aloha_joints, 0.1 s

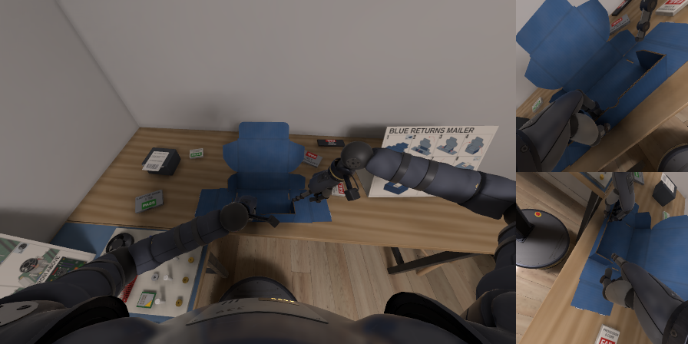R joints 66 60 -83 115 77 -70 -21, 415 -237 122, -9 -40 -91, 22 89 -41, 0, tips 30 83 88, 26 146 94, 5 40 64, -10 38 59, -21 38 54. L joints 24 24 -65 119 4 -87 58, 391 23 45, -6 0 -100, -98 20 6, 0, tips 17 -39 122, 20 -51 124, 5 -49 122, -12 -47 120, -27 -50 109. Torso joints 760. Base. Head -1 52. Camera 122 -1 665, 61 -1 -79, -1 -100 0
[0.417, 0.425, -1.131, 2.075, 0.079, -1.515, 1.016, 0.00, 0.017, -0.039, 0.122, 0.020, -0.051, 0.124, 0.005, -0.049, 0.122, -0.012, -0.047, 0.120, -0.027, -0.050, 0.109, 1.144, 1.041, -1.443, 2.014, 1.350, -1.230, -0.374, 0.00, 0.030, 0.083, 0.088, 0.026, 0.146, 0.094, 0.005, 0.040, 0.064, -0.010, 0.038, 0.059, -0.021, 0.038, 0.054, 0.760, 0.000, 0.000, 0.000, -0.010, 0.911]

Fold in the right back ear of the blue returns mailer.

[0.410, 0.425, -1.140, 2.052, 0.074, -1.499, 1.018, 0.00, 0.020, -0.071, 0.105, 0.019, -0.031, 0.114, 0.005, -0.043, 0.119, -0.012, -0.044, 0.119, -0.027, -0.050, 0.109, 1.146, 1.037, -1.443, 2.007, 1.354, -1.234, -0.379, 0.00, 0.030, 0.083, 0.087, 0.027, 0.146, 0.094, 0.005, 0.040, 0.064, -0.010, 0.038, 0.059, -0.020, 0.038, 0.055, 0.759, 0.000, 0.000, 0.000, -0.009, 0.911]
